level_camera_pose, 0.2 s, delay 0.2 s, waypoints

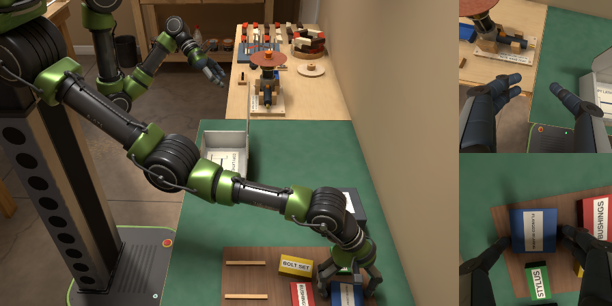R 247 780 440, -2 98 -19, -99 0 10, 84, tips 0 -51 145, 12 50 147, -12 50 147. L -52 639 1205, 65 76 0, 3 -3 -100, 45, tips 0 32 146, 12 -30 147, -12 -30 147. Base. Camera 813, -2 64 77, 100 3 0
R562695360498598481401500510084t500500500i500500500m500500500 L487660551565576500503497400045t500500500i500500500m500500500 B500500500

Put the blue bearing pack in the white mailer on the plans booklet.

R562696360498598481401500510055t500513500i500489500m500490500 L487660551565576499503497400045t500500499i500501500m500501500
